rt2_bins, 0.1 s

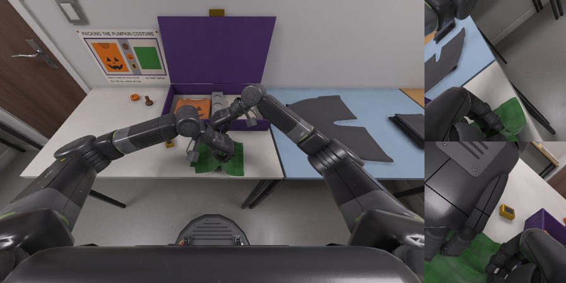R 474 -37 885, 0 -1 -100, 0 100 -1, 0, tips 15 47 121, 22 59 126, 3 58 125, -12 52 122, -28 54 109. L 352 -36 887, -1 0 -100, 0 100 0, 0, tips 16 -44 122, 21 -57 126, 5 -54 125, -13 -50 121, -27 -52 109. Base. Head 0 52. Camera 87 0 1373, 58 0 -81, 0 -100 0

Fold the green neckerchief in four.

0 128 127 129 128 128 128 255 128 128 128 128 128 128 128 128 128 128 128 128 128 128 128 128 128 128 128 128 128 255 128 128 128 128 128 128 128 128 128 128 128 128 128 128 128 128 128 128 128 128
